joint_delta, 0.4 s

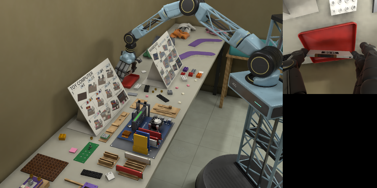R joints 60 61 13 69 -16 42 -79, 596 -705 58, 10 -13 -99, 81 59 0, 128, tips 0 -77 176, 30 94 176, 0 75 178, -30 94 177. Torso joints 516. Camera 1098 1171 1015, -27 -82 -50, -95 30 1

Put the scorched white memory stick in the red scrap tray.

R499521496495498484500485t500508502i500500501m500487502
